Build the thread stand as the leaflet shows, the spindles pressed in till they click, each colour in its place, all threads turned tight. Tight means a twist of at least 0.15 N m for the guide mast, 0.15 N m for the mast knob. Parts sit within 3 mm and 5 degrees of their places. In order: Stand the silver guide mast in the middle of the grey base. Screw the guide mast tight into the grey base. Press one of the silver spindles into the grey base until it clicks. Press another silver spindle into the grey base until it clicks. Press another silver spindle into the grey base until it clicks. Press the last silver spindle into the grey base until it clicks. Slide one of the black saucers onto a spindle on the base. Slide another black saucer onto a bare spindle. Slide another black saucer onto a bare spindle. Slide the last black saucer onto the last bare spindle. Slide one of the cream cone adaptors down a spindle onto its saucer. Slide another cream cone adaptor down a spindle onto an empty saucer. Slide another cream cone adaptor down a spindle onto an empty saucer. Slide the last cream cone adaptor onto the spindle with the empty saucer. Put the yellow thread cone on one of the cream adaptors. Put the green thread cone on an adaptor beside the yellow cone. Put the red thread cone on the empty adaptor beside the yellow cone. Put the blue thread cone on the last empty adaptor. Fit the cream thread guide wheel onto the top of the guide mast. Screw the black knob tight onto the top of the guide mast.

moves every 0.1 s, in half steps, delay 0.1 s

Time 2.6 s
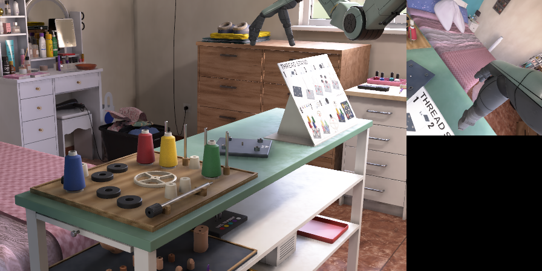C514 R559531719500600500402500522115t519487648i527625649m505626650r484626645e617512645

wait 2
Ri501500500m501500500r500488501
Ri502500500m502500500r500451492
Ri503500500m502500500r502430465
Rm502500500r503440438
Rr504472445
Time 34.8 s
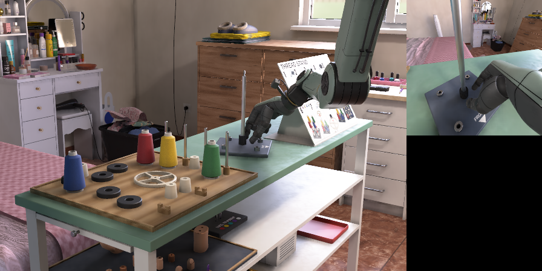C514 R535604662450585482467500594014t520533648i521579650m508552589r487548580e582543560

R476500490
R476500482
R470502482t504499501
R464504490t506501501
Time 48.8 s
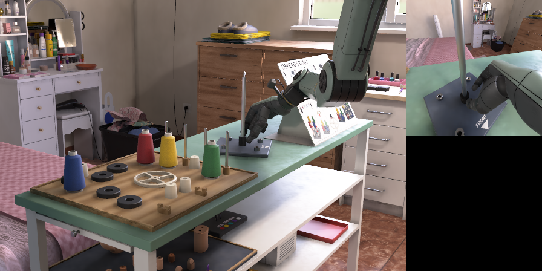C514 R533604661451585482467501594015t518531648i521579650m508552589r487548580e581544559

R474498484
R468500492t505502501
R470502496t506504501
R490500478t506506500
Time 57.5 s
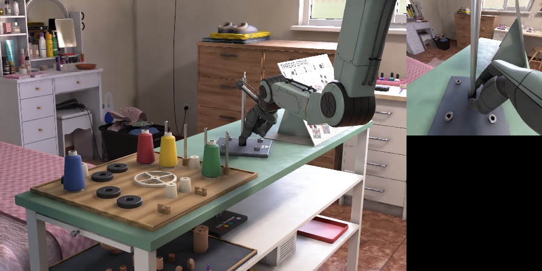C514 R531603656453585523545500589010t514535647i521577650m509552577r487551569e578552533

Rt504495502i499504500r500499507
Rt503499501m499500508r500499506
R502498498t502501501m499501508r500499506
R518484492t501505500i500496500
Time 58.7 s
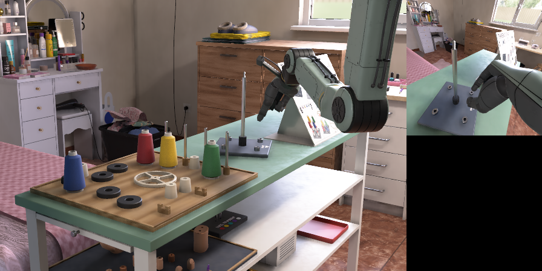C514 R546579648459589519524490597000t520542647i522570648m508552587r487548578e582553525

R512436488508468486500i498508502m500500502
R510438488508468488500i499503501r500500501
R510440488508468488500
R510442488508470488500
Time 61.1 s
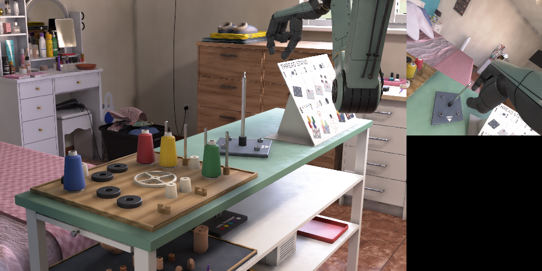C514 R550535631480597515425475561011t519535648i521577650m508552590r487549580e586548548

R447556457492486492500
R443558453490482494500
R443560451490482494500
R443562451490482492500
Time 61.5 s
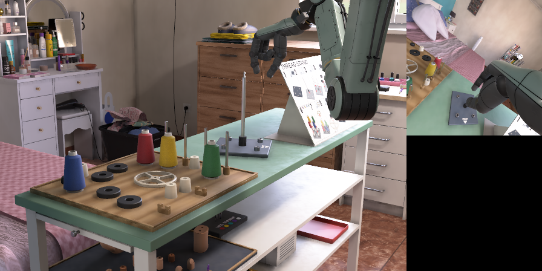C514 R538548620484599506416483552011t519535648i521577650m508552590r487549580e582551539

R443564451490484492500
R445562451490484494500
R449560451490484494500
R453558451492486494500
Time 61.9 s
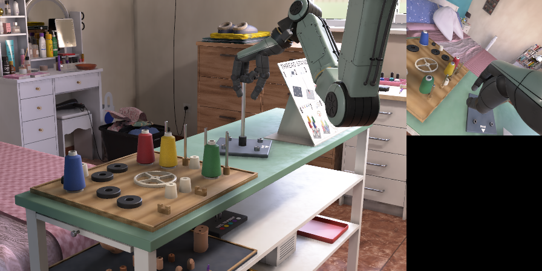C514 R525564607491599495409494541011t519535648i521577650m508552590r487549580e580552531

R459554457492488494500
R467548460492490496500
R476542464494492498500
R480538470496494498500
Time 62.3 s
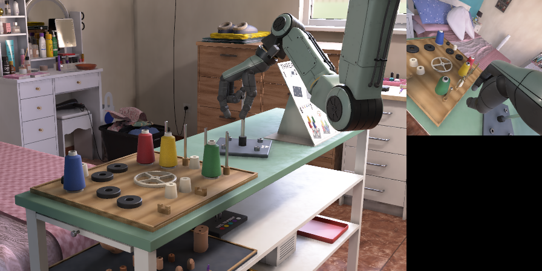C514 R519574599495599490406499535011t519535648i521577650m508552590r487549580e580553526

R486532474498496498500
R490524480498498500500
R496514488
hold
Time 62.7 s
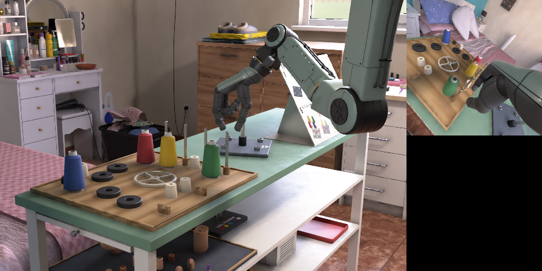C514 R516579595496599488406500533011t519535648i521577650m508552590r487549580e581553523

hold
hold
R494516490
R490532478
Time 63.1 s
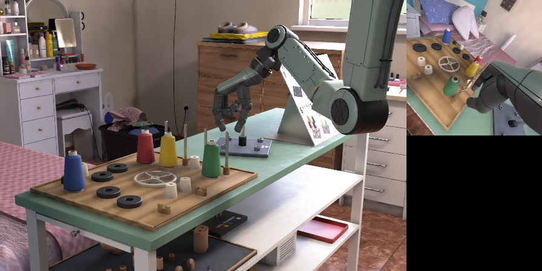C514 R516581594496599488406500533011t519535648i521577650m508552590r487549580e581554521

R492536474
R494532476
R494524482
R496518486
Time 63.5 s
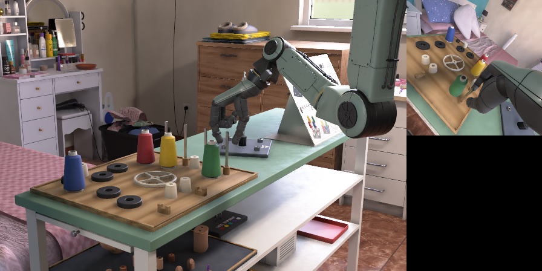C514 R514588589496599488406500533011t519535648i521577650m508552590r487549580e584554516

R496510492
R498502496
hold
hold
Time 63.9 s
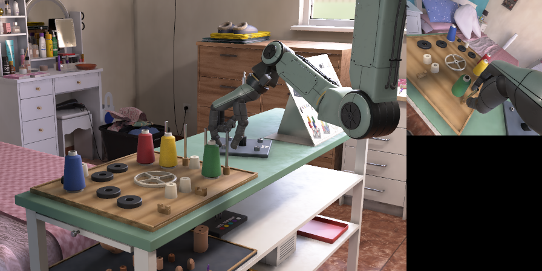C514 R514589588496599488406500533011t519535648i521577650m508552590r487549580e584554515

R502502500t500502500i500499500
R502504500t500505500i501496500
hold
R500502500t500504500i500496500
Rt500503500i500496500
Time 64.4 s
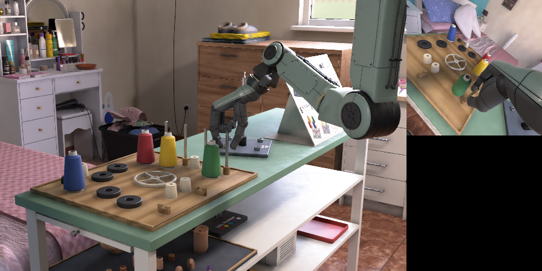C514 R514589588496599488406500533005t520539648i521574650m508552590r487549580e584554515

Rt500503500i500496500
Rt500503500i501496500
Rt500504500i501496500
Ri501496500
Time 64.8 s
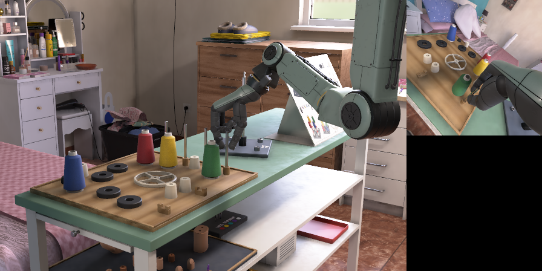C514 R514590588496599488406500533000t520543648i522569650m508552590r487549580e584554515

Rt500504500i500496500
Rt500503499i500496499m500500499r500500499
Rt501509497i501491497m500500496r500500496
Rt501513495i502487494
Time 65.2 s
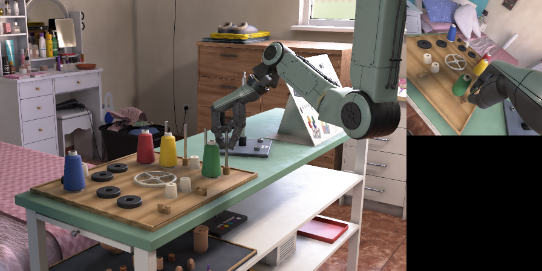C514 R514589588496599488406500533000t520544649i522567650m508552589r487549579e584554515

Ri502488495m500500496r500500496
R500496500t501514495i502487495m500500496r500500497
R500480500m500500496r500500497
R500460502t502513496m500500496r500500497
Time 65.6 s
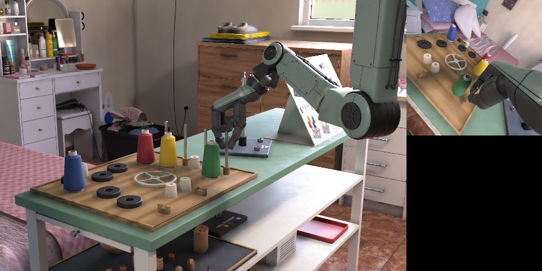C514 R514589588496599488406500533000t519545648i522567650m508553583r487549574e584554515

R500446508500508500500m500500496r500501497
R498442518500516500500
R496454528500524498500m500500497r500501497
R496468536498532496500m500501497r500501497
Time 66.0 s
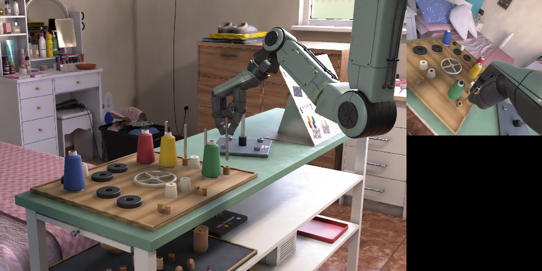C514 R514577591495599489409500541000t519545648i522567650m508553579r487550571e582554519

R497478540498536496500
R497484540498536496500
R499490538500536496500t503513496m500500499r500501499
R499492538500536498500
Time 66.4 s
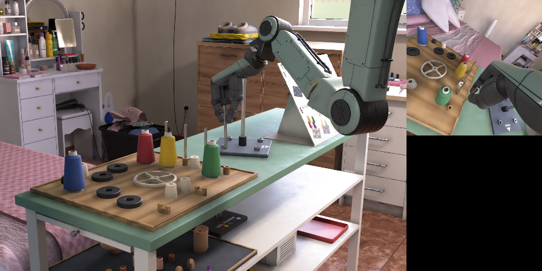C514 R513573601495599489426504567000t519545648i522567650m508554576r487551568e580553523

R499492538500534498500
R499492538500536496500
R499494540500536496500
R501496538502536498500
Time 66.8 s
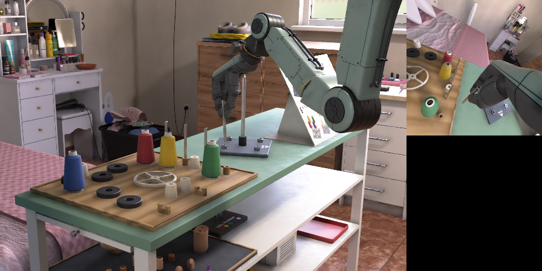C514 R513571609494599489447506585000t519545648i522567650m508554576r487552568e576553527

R501496538502536498500
R500498536502536498500
R500498536502536498500
R500496536502534498500
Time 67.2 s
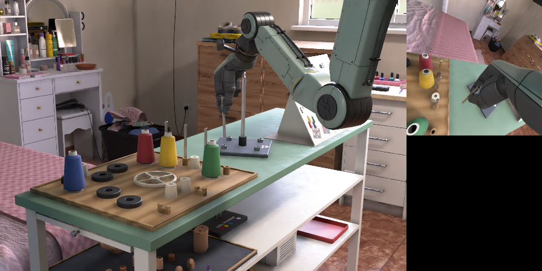C514 R513571617492599492470506595000t519545648i522567650m508554576r487552568e573552531

R500498536502534498500
R502498536504536500500
R502500534504536500500
R500498534504536498500
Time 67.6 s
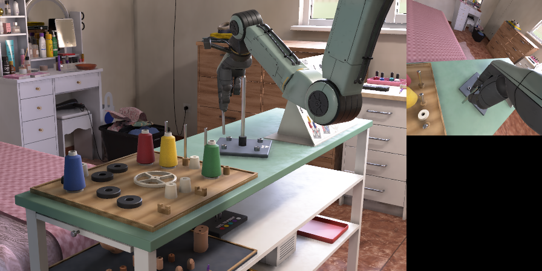C514 R513570625491599496497504600000t519545648i522567650m508554576r487552568e569550536

R500500534504536498500
R502500534504536500500
R502502532504536500500
R502502532504534500500
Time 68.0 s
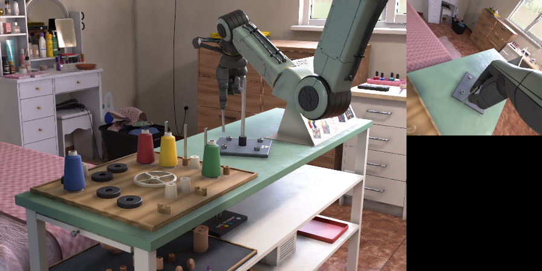C514 R514570633490600500526502597000t519545648i522567650m508554576r487552568e563548541

R502504532506534498500
R504508530506536498500
R504510530506536500500
R504516530506534500500
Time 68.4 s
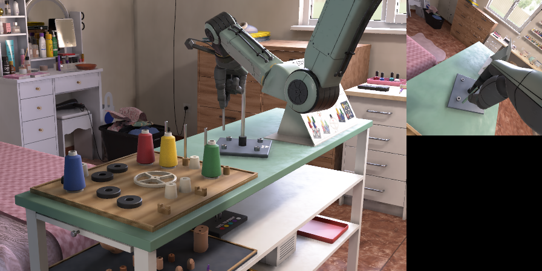C514 R514572640492599507551498586000t519545648i522567650m508554576r487552568e558545546

R504528526504532500500
R504536522502526500500
R504538514502514500500
R502534504502504500500
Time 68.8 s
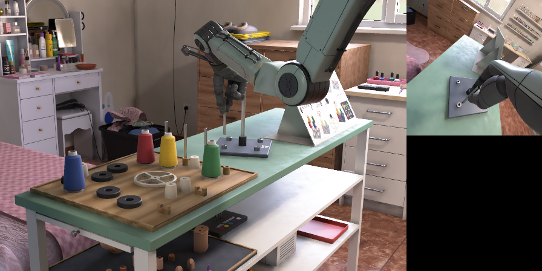C514 R515579646494599511569497573000t519545648i522567650m508554576r487552568e555543550

R500520498
R500504498
R500500500
hold
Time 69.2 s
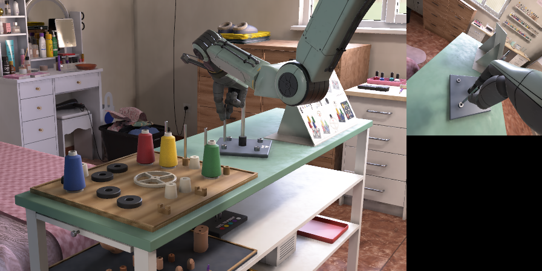C514 R516582646494599511569496572000t519545648i522567650m508554576r487552568e555543550

hold
R500500498
R498502498
R498502498
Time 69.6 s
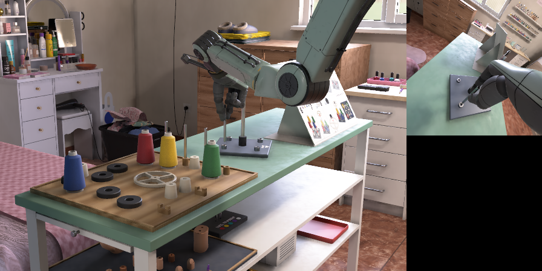C514 R515583646494599511569496572000t519545648i522567650m508554576r487552568e555543549

R498502498
R498504498
R498504498t504513496
R498506498
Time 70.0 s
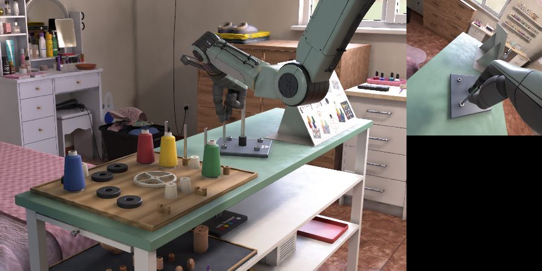C514 R515584646494599511569496572000t520545648i522567650m508554576r487552568e555543549

R500506500
R500504500
hold
hold
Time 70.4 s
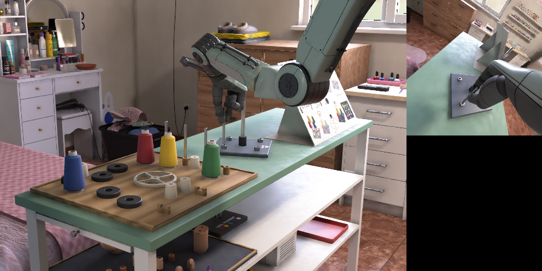C514 R515585646494599511569496572000t520545648i522567650m508554576r487552568e555543549

hold
R500502500
R500506500
R500508500
R500506500
